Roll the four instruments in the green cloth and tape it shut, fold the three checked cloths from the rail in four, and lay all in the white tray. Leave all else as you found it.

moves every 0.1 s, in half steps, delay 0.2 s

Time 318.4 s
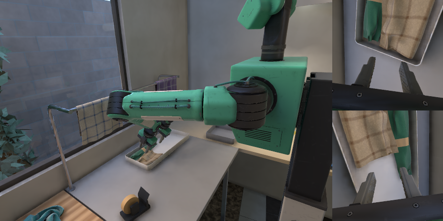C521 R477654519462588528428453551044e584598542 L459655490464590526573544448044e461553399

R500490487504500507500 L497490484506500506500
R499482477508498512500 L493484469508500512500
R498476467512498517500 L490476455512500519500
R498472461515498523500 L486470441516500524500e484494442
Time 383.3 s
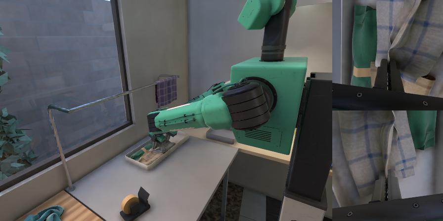C521 R491676551473596511422471555003e591585553 L472676531474594524576535445003e490585433

R492504507492500486500 L492504500503500503500
R495506504491502484500 L496504501503500503500
R494508502491502484500 L498506501501500504500
R496508501493500483500 L498506499501500504500
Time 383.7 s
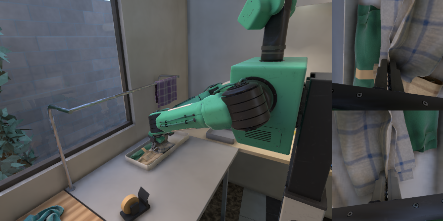C521 R489678553482598504420483557003e584586549 L470678532472593525575537446003e492587433

R498506501493500485500 L497504497
R499504498495500489500 L499502496502500501500
R501502496496500493500
L501500496
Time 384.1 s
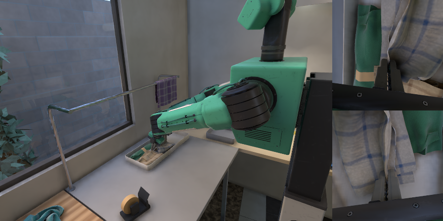C521 R487680553495600497419497558003e576588543 L469680533470592527574540446003e493588434

hold
hold
hold
R501496498 L503494495
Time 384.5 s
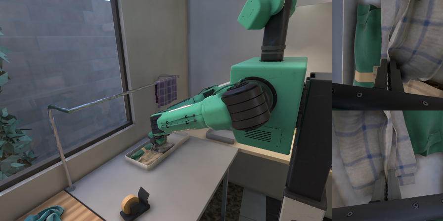C521 R487681553497600496419500558003e574588541 L469680533470591527574540447003e494588434

R503494497503500503500 L503492495e504494505
R505490496507500508500 L504490493501500502500
R506488494508500514500e524488524 L508486493
R508486493511500515500 L510484491
R508484491512500517500 L510482491
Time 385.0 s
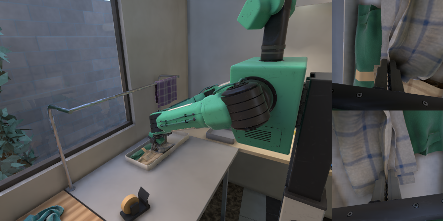C521 R487680553494600498419496558003e577588543 L470679533469591527574541447003e492587434

R510484491512498519500 L509482489501500502500
R510484491512498519500 L511482488
R510484491512500519500 L512482490502498501500
R510484491512500517500 L510482491
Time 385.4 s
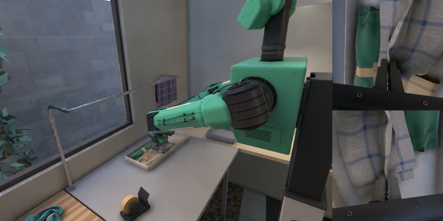C521 R489677552481598507420480557003e585584550 L471676531468591528574542447003e489584432

R510482491512500517500 L511482488501500502500
R511480488512500519500 L515480487501500504500
R513482488511500515500 L516478485503500503500
R515482487508500512500 L518476484503500503500
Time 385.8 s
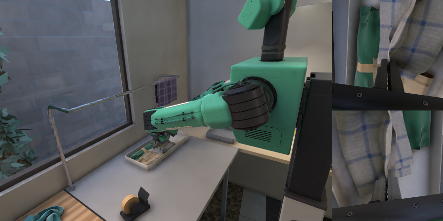C521 R491674551468593515424465554003e593583554 L474673530467590528574543448003e486582430

R512480486507500510500 L520476483504500505500e488484493
R515482487507500508500 L522478483504500505500e488482495
R514482485504500507500 L519478482504500505500
R514482485504500507500e512494507 L519478482504500507500
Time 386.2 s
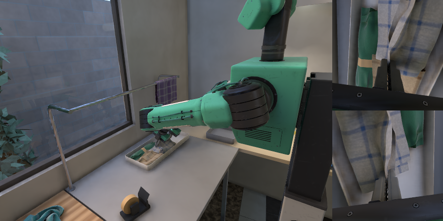C521 R494670548459588522428454552003e599583557 L478668527464588531572547449003e482579427

R514482485504500505500 L520476483504500507500
R517482487504500505500 L520476483504500505500
R517486487504500505500 L522480483504500505500
R518490484506500506500 L524484482504500505500
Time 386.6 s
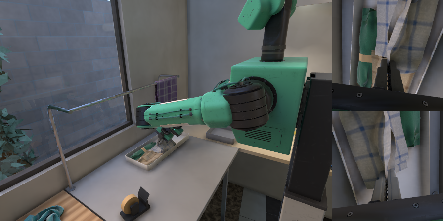C521 R497667546454586524430449550003e603582559 L482664524460585533570552451003e479575425

R521496481506500506500 L523492480504500505500
R523502480504500505500 L523502478504500505500
R520506483503498503500 L521508481504500505500
R516508485503498503500 L518508484
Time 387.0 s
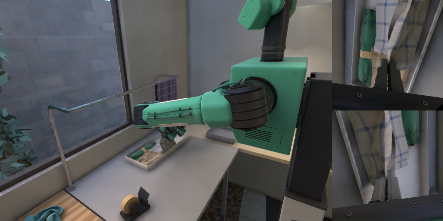C521 R500665543451583527432444548003e608583559 L486661521457583535568555452003e477574423

R513506488 L513506488501500502500
R508502491 L508504491501500502500
hold
hold
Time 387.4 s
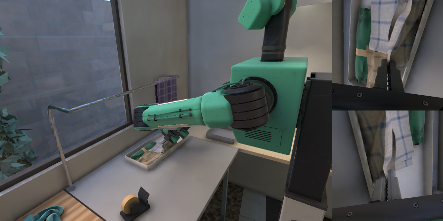C521 R504667540449581528433442547003e611585559 L490662518455581537566558453003e477576422

R501498498
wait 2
R498500501 L496498499
R495500504499502498500 L492500502499500498500
R488502508497502497500 L486504508498500494500e504496507
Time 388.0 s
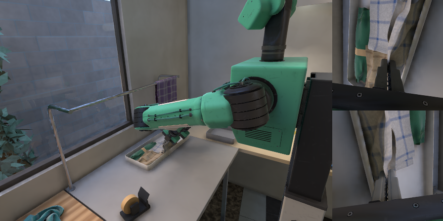C521 R505667540449581528434442547003e611585559 L490663517454581537566559453003e477576422

R483504512496500495500 L479508513496500493500
R479506513493500492500 L472512519495500491500
R476508516493500490500 L471516521495502489500
R476510518493500490500 L470518519493502490500
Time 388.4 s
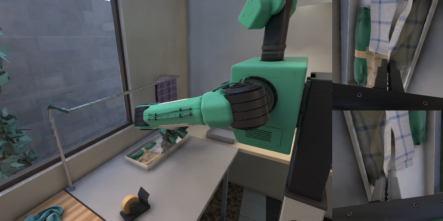C521 R502669542452583526432445549003e609585559 L487665520458584535568555452003e478575423

R477512515493500492500 L472520517493500490500
R479514515493500490500 L472522517495500489500
R479516513493500490500 L474524518495500489500
R481514512495500491500 L476522516493500492500
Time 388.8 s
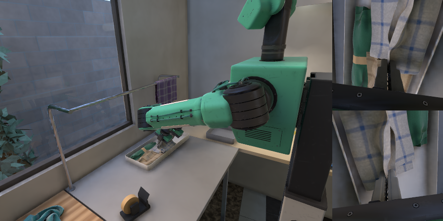C521 R497672546458588521428454552003e602583558 L480670525465589530572546449003e481578426

R485512511496500493500 L481518512494500494500
R490508507496500495500 L488512508496500495500
R494502502497500497500 L492506502
hold
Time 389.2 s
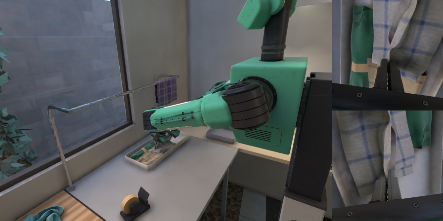C521 R493675549463591517425460553003e596583555 L476674529471592526575539446003e486582430

R501498498 L499498496
hold
L501498498
hold
hold
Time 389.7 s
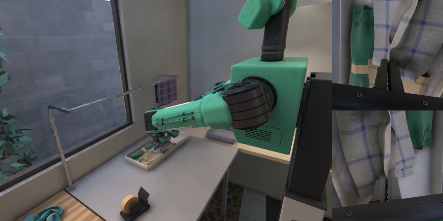C521 R492676550465592516425462554003e594584555 L474675529472592526575538446003e487583430

R500498500499500496500 L499498498
R496500501496500493500 L496500499
R490502503494500487500 L492502500
R489506505490500482500e454498480 L488504502
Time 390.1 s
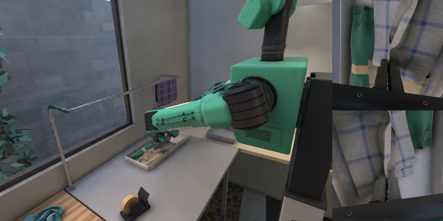C521 R492676550466593516425463554003e594584555 L474675529472592526575538446003e487583431

R486508508487502477500e446500473 L487508504
R486508508484502476500e441508466 L485510505
R487508506486500475500 L489510504
R493508504487500479500 L492510500501500502500
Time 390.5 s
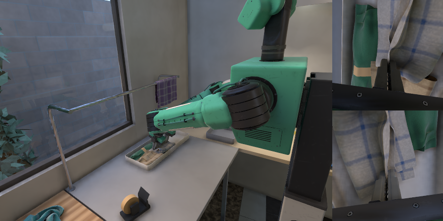C521 R489678552480598507421479557003e586583551 L472677531472592526575538446003e489585432

R498506499492500486500 L496508499
R499502498495500491500 L498504499
hold
R501498498499500498500
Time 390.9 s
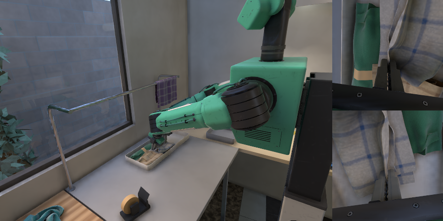C521 R487680553492600499419494558003e577585545 L470680532471592526575539446003e492587433

hold
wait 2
R501498498
L501498496
R501500498
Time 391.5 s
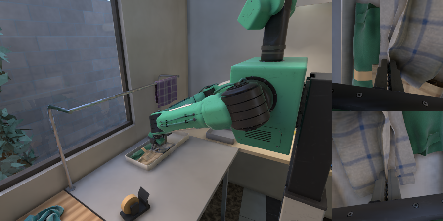C521 R487680553494600498419497558003e575586543 L470680532471592526575539446003e493587434

L501500496
R501500498
R501500498500500500510 L501498498500500500510
R499498498500500500507 L499498498500500500506
R496496501500500500511 L498496499500500500509
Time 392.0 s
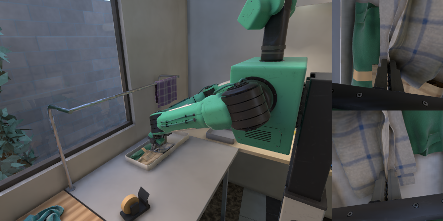C521 R487681553494600498419497558003e575586543 L470681532471592526575539446003e493588434

R494496502 L498494499
R494496502502500499507 L498492499500500500504
R494498502 L498492499
R495498504500500500507 L498494499500500500505
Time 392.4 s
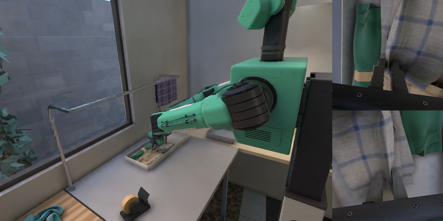C521 R486681554494600497419497558016e574587542 L469680533471592526575539446012e494588434

R496500501 L498496499
R496500501500500500507 L498498501500500500504
R494498500 L496498501
R494498502502500499507 L498496499502500499505
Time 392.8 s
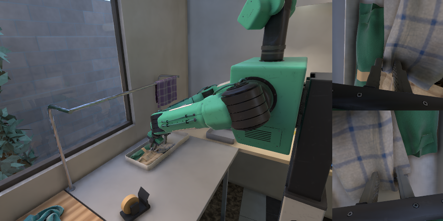C521 R485681555495600498419497558030e572587540 L468680533471592526575538446021e494587435

R494498502 L498496499
R496498501 L496496499
R498498499
hold
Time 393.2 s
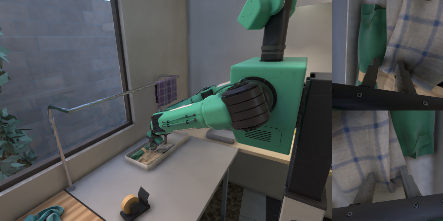C521 R483682556495600498419497558044e570588538 L467680534471592526575538446030e495588435

hold
hold
R502490499501500504500 L503492495501500502500
R504484499505500509500 L504484493
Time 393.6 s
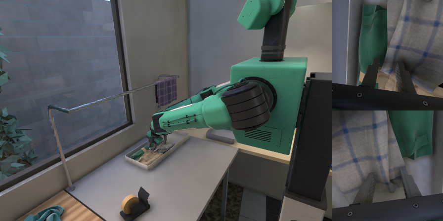C521 R483682556495600498418497558044e569588537 L467680534472592526575538446030e496588436

R505472496508500514500 L507472489501498502500
R510462493512500519500 L513464488501498504500
R519454492515500523500 L518458484501500504500
R526450490515500523500 L525458480503500503500
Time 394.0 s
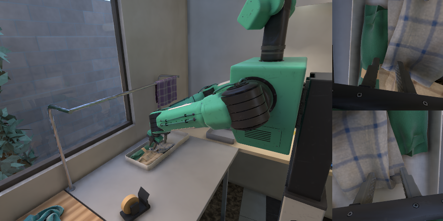C521 R483678556487599503419488558044e574586543 L468676533470592526575540447030e493586434

R531452486515500521500 L524460476
R533452484515500521500e557470537 L526464475501500502500
R531458486512500519500e549476529 L523466480
R528464489509500516500 L522470483501500502500
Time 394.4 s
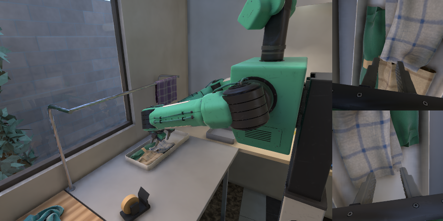C521 R489668554471595514423468555044e589579554 L472668529467590528574543448030e484580429

R519474492507500510500 L513478488e490482495
R510482493504500507500 L510488491
L505494494
L501496496
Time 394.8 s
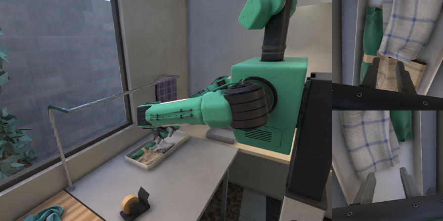C521 R494661553461590521427456553044e599575560 L476663527466590528573544448030e480575426

hold
hold
L503500497499500498497
L507504496496500493492
L510512493492500488500
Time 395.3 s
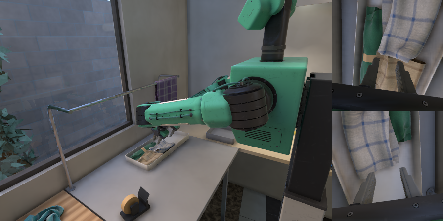C521 R494661552461590521427456553044e600575560 L476662526466590528573544448030e480575426

L514516492488502483492
L517524488485502477500
L519530488484500476500
L514534490486500481500
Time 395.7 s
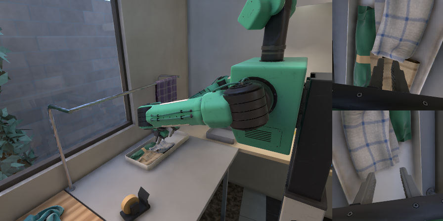C521 R494661552461590521427456553044e600575560 L478664526472593524576536446014e481577427

L510530493490500486500
L505522494495500491500
L503512495
L501504496499500498500
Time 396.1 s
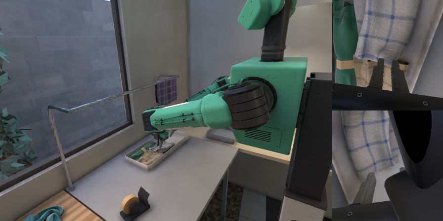C521 R494661552461590521427456553044e600575560 L481672524488599512580517442014e486582430

hold
L501498498
hold
hold
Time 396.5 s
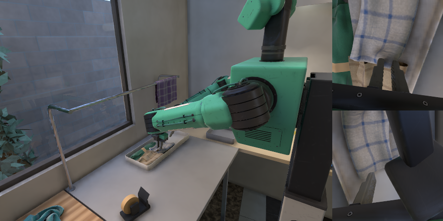C521 R494661552461590521427456553044e600575560 L482674524491599511580514442014e487584430

L501502496
L501506496499498502500
L503508495
L503508495
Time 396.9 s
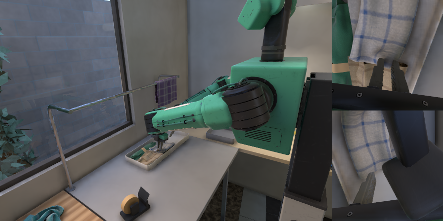C521 R494661552461590521427456553044e600575560 L482674524491599511580514442014e488584430

L503510495
L503510497500500500497
L503510497
L503508495
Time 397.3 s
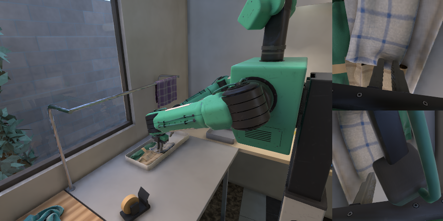C521 R494661552461590521427456553044e600575560 L482677523490599510581514443014e489585431

L503508495502500499500
L503508495
L503508495
L503510495
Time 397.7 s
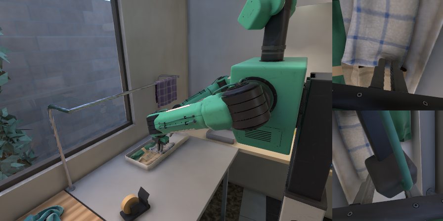C521 R494661552461590521427456553044e600575560 L482680523490599511581514443011e490587431

L503510497
L503508497
L503508495e511502509
L502510493
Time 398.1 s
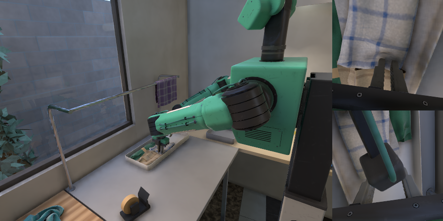C521 R494661552461590521427456553044e600575560 L483682523490599511581514443011e491589431

L501506496
R501498498
R499498498 L501498496
hold
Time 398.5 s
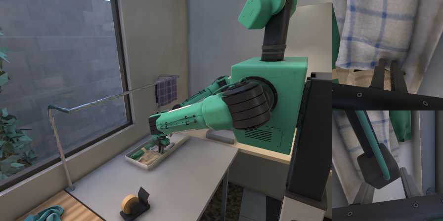C521 R494661552461590521427456553044e600575560 L483683523490599511581515443011e492588432

hold
hold
hold
hold
R503496495501500502500 L501488496501500502500
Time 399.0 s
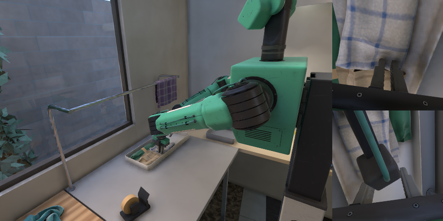C521 R494661552461590521427456553044e600575560 L483683523490599511581514443011e491588432

R508492493503500503500 L501474496503500503503
R514486490506500506500 L501454491507500510500
R518480484509500510500 L506438486511500515505
R523478480512500511500 L509432481513500523500
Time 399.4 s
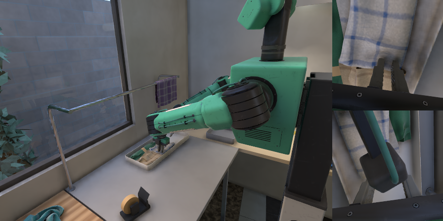C521 R495660552460589521428455552044e601575560 L483681523489599512581516443013e490587431

R523476480514502512500 L508438477514500527503
R523476485515502514500 L507446475517500528500e469456480
R519476486513502517500 L503450474518498530503
R515474487513502517500 L501454475518498530500
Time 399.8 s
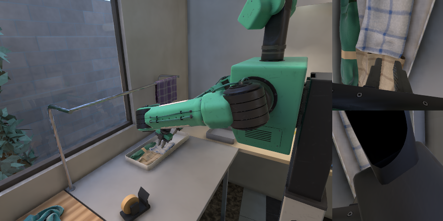C521 R499656549453583529432445548044e607575562 L484668520473594521577534445021e479578424

R514472485516500518500 L500458473517500528504
R510470486517500520500 L496460474519500528500
R511472488517500520500 L494462475519500528503
R511472488517502522500 L496462474519500528500e491488492
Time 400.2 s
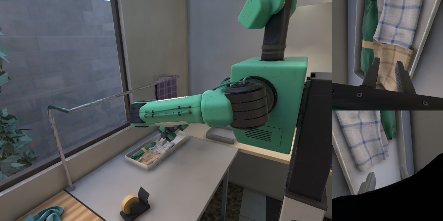C521 R503650546442571539442430541044e613577562 L484657514452580535565560453028e474571420

R511472488515502523500 L494460475519500530500
R509470489515500523500e516514497 L493460477519500530500
R508470491518500524500e511512496 L493462477519500528505
R506468492518500524500 L493464477519500528500
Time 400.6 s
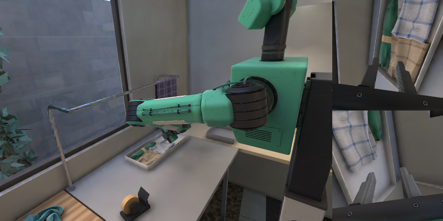C521 R505644544432556547455417533044e618581562 L483649509436562546550578464031e472568417

R503468491518500524500 L492464480519500530503
R502466493518500524500 L490462482521500529500
R501468496518500524500 L492462486521500527500e504500507
R499464498518500526500 L490460486519498530500e504500507
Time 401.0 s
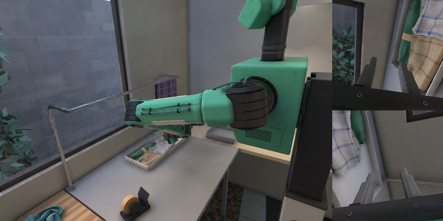C521 R506638543424537553470407522044e622584561 L481641505426540553532592476039e471568416

R497464497518500526500 L491458490519500530500e501512498
R494464500521500527500 L489460493519500528500e501528489
R492462500521502527500 L486460494519500528503e499532484
R492460500519500528500 L484460496521500529500e501534483
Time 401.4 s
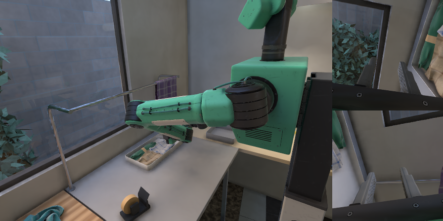C521 R506631543419514557488401509044e623588559 L479632503420515558512599491039e471569416

R490460503519500528500 L485460498521500529500e502534485
R489460504521500527500 L486458502521500529500e505534488
R487460504521500529500 L487458504519500530504e505530488
R489458504521500529500 L486460502519500530500e505526490
